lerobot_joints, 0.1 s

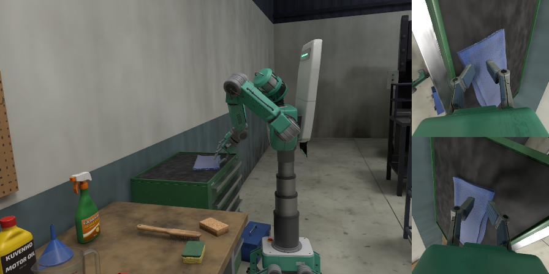R joints 138 9 37 141 -133 -54 53, 426 -148 117, 67 1 -74, -74 -2 -67, 26. L joints 137 4 41 139 -127 -56 55, 420 121 113, 67 2 -75, 75 1 67, 26. Torso joints 362. Base. Camera 213 2010 594, 14 -97 -17, -99 -13 -5
{"right_j1.pos": 138.5, "right_j2.pos": 8.8, "right_j3.pos": 36.6, "right_j4.pos": 141.1, "right_j5.pos": -132.6, "right_j6.pos": -54.2, "right_j7.pos": 52.6, "right_grip.pos": 22, "left_j1.pos": 137.3, "left_j2.pos": 3.8, "left_j3.pos": 40.6, "left_j4.pos": 138.8, "left_j5.pos": -126.8, "left_j6.pos": -56.1, "left_j7.pos": 54.8, "left_grip.pos": 22, "t1.pos": 361.6, "forward.pos": 0.0, "left.pos": 0.0, "turn_left.pos": 0.0}

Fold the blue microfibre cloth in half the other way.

{"right_j1.pos": 138.5, "right_j2.pos": 8.8, "right_j3.pos": 36.7, "right_j4.pos": 141.1, "right_j5.pos": -132.6, "right_j6.pos": -54.2, "right_j7.pos": 52.6, "right_grip.pos": 22, "left_j1.pos": 137.2, "left_j2.pos": 3.8, "left_j3.pos": 40.6, "left_j4.pos": 138.8, "left_j5.pos": -126.8, "left_j6.pos": -56.1, "left_j7.pos": 54.8, "left_grip.pos": 22, "t1.pos": 361.6, "forward.pos": 0.0, "left.pos": 0.0, "turn_left.pos": 0.0}
